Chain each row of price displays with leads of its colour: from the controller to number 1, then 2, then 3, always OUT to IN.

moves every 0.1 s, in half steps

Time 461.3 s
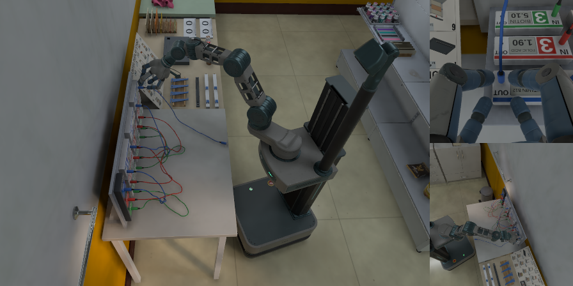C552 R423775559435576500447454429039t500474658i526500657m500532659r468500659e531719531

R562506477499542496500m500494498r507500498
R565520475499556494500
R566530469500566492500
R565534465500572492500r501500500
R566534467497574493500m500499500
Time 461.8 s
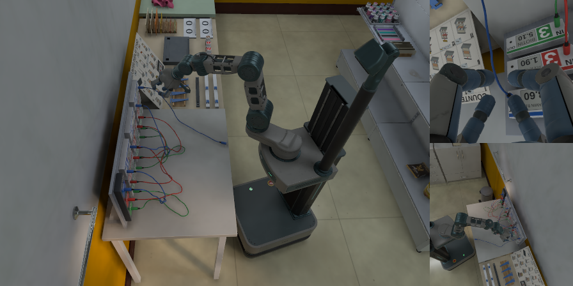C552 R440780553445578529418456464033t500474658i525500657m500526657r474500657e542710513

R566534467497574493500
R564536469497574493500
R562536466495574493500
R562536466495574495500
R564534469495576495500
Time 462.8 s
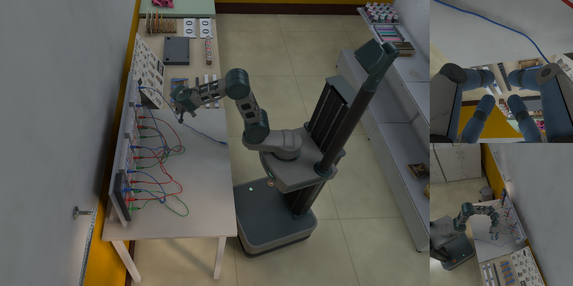C552 R476798538512585551445463575032t500474658i525500657m500525657r474500658e526714491

R563536473494572501500
R565536475493572503500
R565536473495572503500
R565534473495572505500
R567534473495572505500
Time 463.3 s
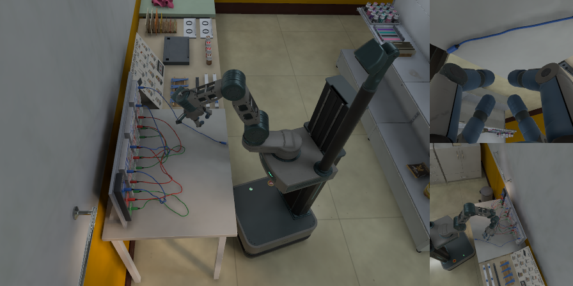C552 R494808530537588530504466594032t500474658i525500657m500525657r474500658e524715492

R567534473497572505500
R567534475497572505500
R567534473496572507500
R567532475498572508500
R560528476501566506500
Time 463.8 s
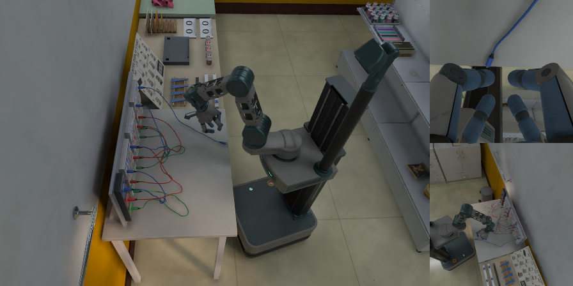C552 R510816524542590504557470576032t500474658i525500657m500525657r474500658e531712494

R549526480501556506500e532490513
R536518485499540504500
R524512493500526502500
R511506496
R504502499500504500500
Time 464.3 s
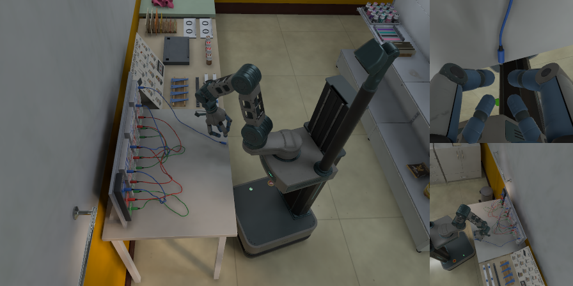C552 R520822519538592489583472549032t500474658i525500657m500525657r474500658e536711496

hold
hold
hold
R502516500497498493500
R502534500495496485500
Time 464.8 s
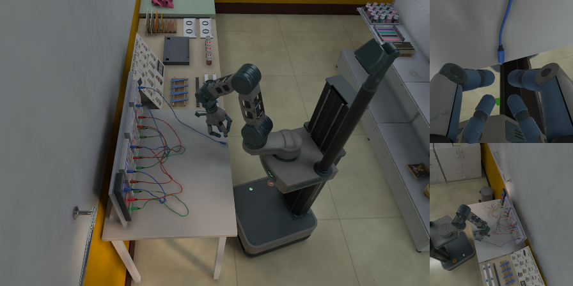C552 R521823519539591488582471549032t500474658i525500657m500525657r474500658e535712497

R502554500493496474500
R504564499492494470500
R504560499493496476500
R502546498495498487500
R502530498
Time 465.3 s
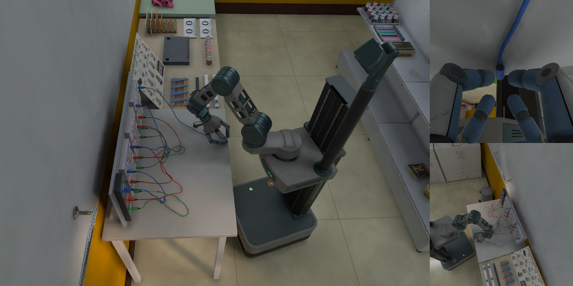C552 R522836519558580484573458554032t500474658i525500657m500525657r474500658e516724507

R502522500
R500512500
R500506500
R500504500
Ri502500501
Rt500510501i490500501m500488500r512500500
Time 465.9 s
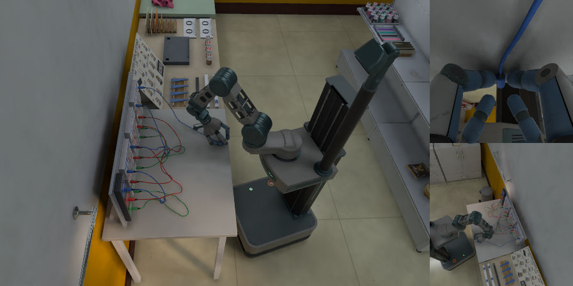C552 R522839519558580484573458554030t500476657i524500657m500525657r474500658e514726507

Rt500504498i493500497m500491496r510500496
Rt500516492i475500487m500473486r527500486
Rt500527482i460500471m500461471r540500471
Rt500523488i467500479m500471481r529500481
Rt500516493i477500487m500484491r516500491
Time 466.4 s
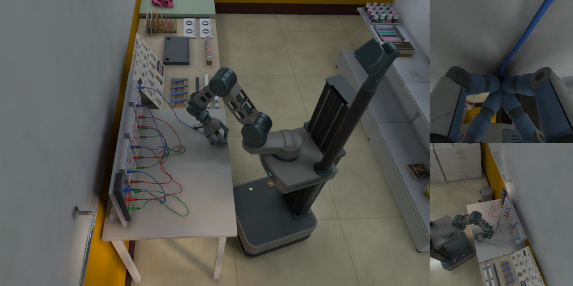C552 R522840519558580484573458554005t500484655i514500655m500509651r492500652e514726508

Rt500511495i483500491m500490495r510500495
hold
Rm500489494
hold
hold
